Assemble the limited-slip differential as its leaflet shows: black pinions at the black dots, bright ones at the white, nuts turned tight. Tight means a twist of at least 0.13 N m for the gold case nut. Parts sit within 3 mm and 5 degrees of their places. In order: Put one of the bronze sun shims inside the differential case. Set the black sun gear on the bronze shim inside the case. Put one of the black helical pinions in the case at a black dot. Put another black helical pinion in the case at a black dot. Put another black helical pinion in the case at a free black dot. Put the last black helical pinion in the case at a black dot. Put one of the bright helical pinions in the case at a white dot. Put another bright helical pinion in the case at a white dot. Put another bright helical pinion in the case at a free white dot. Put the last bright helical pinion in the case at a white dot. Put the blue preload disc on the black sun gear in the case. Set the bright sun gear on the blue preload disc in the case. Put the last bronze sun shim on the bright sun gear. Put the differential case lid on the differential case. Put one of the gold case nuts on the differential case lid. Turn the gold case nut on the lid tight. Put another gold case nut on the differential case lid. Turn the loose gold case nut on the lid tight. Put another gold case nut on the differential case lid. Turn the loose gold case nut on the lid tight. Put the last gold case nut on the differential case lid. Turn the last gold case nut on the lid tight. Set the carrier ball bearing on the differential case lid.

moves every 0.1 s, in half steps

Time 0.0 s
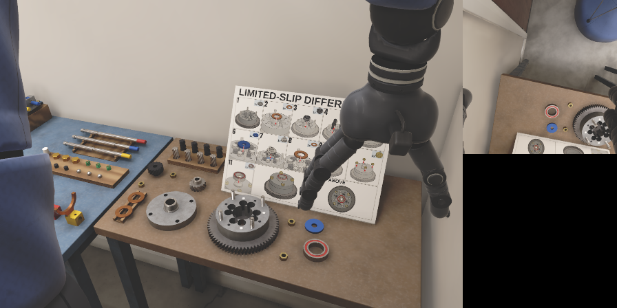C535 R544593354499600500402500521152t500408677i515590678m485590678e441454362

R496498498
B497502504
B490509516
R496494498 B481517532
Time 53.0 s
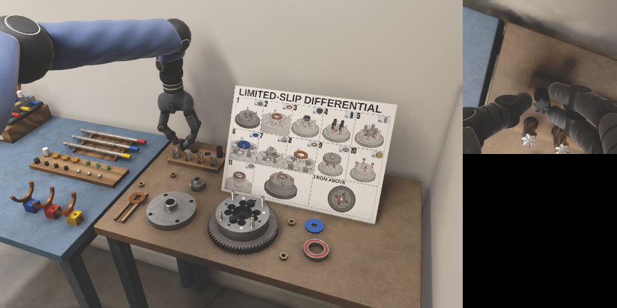C535 R449667514500600500599500489015t500481676i515519678m485518678e398554417

Rt500505500i500496500m500495500
Rt500499500i500496500m500499500
Rt500499500i500496501
Ri500496500m500500499
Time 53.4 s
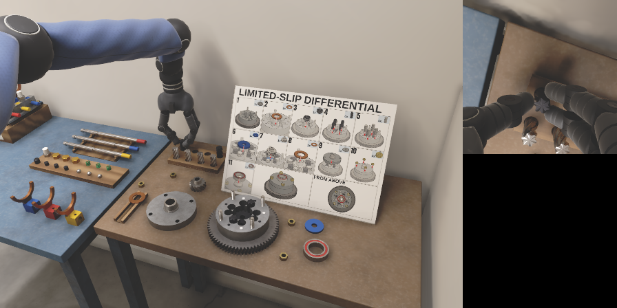C535 R448667514500600500599500489012t500481677i515514678m485517679e398554417

Ri500495500
Ri500494500
hold
Rt500503499i500499499m500498499
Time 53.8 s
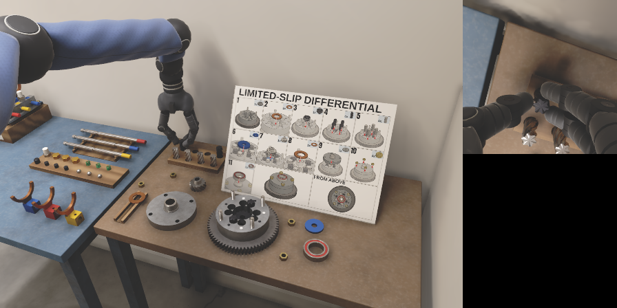C535 R449667514500600500599500489010t500481677i515509679m485517678e398554417

Rt500506498i500498498m500496499
Rt500508497i500497497m500494498
hold
R498494496i500497499m500494498
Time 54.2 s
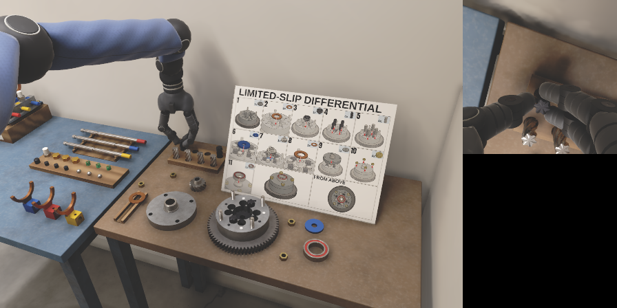C535 R449667514500600500599500489007t500483676i515508677m485516678e398554417

R498484496
R498472496
R499448494
R504430485
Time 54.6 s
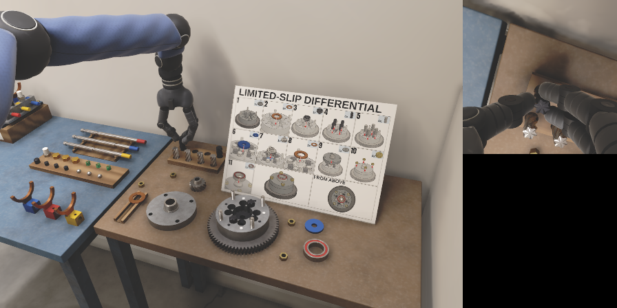C535 R448664514500600500599500489006t500483676i515508677m485516678e398551417

R525428453e497448490
R545444414t500507498i500497499m500492498e480432484
R560462389t500508497m500491497e474444485
R567474380i500496499e475466489
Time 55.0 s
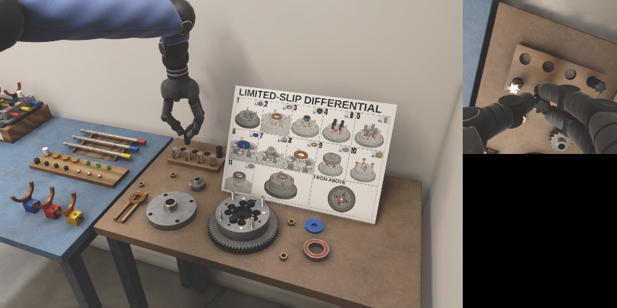C535 R457650499499600501599501489006t500484676i515508677m485516678e390536413

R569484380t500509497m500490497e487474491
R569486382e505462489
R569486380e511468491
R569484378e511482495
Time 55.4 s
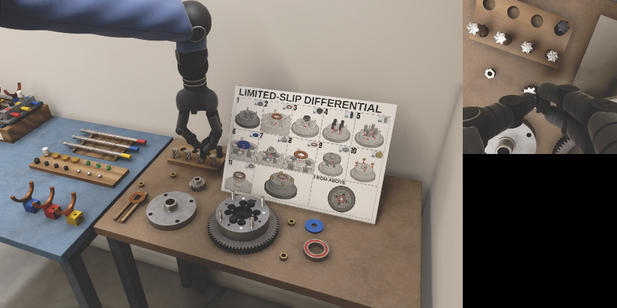C535 R471648475499600501599501489005t500484676i515507677m485516679e387527410

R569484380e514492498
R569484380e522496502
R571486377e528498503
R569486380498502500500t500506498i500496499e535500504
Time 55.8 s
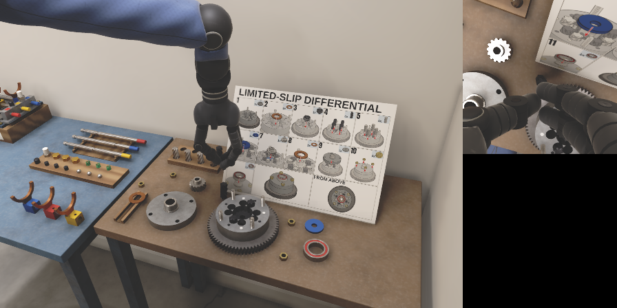C535 R485645450500600501599501489000t500491674i515505676m485508676e389524409

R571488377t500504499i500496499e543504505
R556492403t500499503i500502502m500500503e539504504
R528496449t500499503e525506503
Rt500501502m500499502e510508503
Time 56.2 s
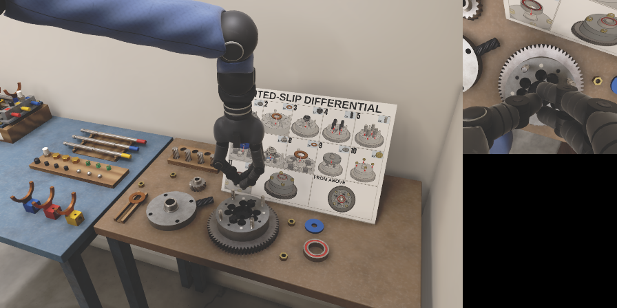C535 R497644431499600501599501488000t500491676i515506678m485508678e395523409

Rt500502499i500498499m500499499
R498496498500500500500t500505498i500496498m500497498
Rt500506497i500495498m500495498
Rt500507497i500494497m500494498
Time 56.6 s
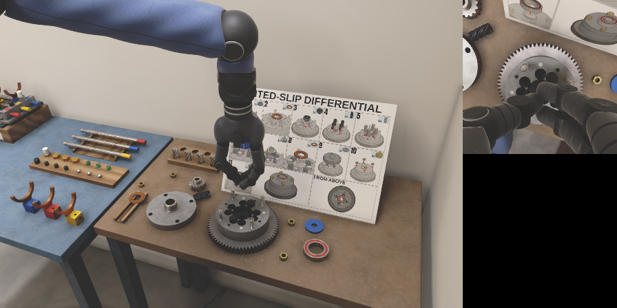C535 R497644431499600501599501488000t500492676i515506678m485506677e395523409

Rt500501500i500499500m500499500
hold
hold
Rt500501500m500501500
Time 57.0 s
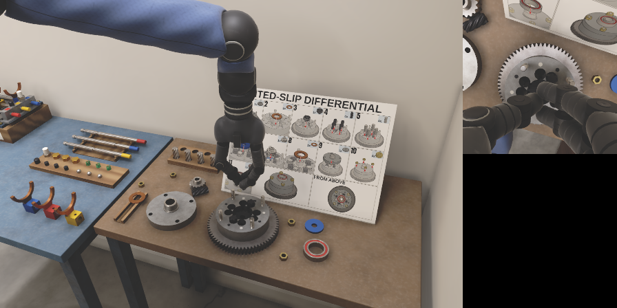C535 R497644431499600501599501488000t500492676i515506678m485506678e395523409

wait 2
Rt500500499m500499500
Rm500499500
hold
Rt500502499
Rm500499499
Rt500500501i500501500m500501500
Rt500488505i500514505m500514505
Rt500461510i500534508m500537509
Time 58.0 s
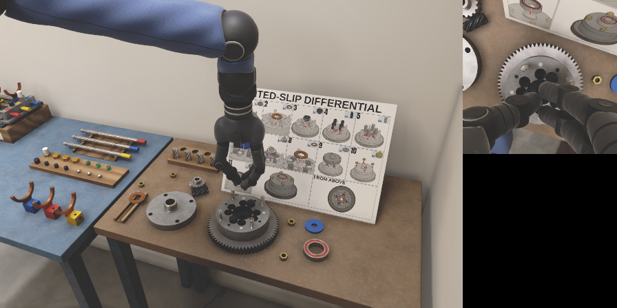C535 R497644431499600501599501488004t500486679i515512681m485513680e395523409

Rt500432505i500561506m500564505
Rt500437499i500563499m500568497
Rt500458494i500546495m500549493
Rt500476493i500526494m500526493
